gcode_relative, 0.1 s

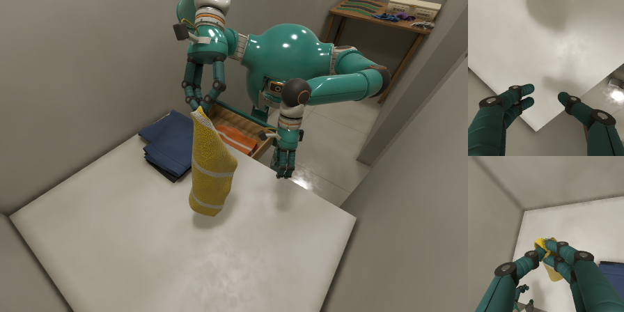R 729 -161 1218, 68 6 -73, -25 -92 -30, 0, tips 0 -9 147, 12 7 148, -12 2 146. L 653 45 966, 27 5 -96, -94 -22 -27, 36, tips 0 27 145, 12 -26 147, -12 -26 147. Base. Camera 1078 -16 1490, -64 -13 -76, -23 97 2

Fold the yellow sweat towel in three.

G4 P0
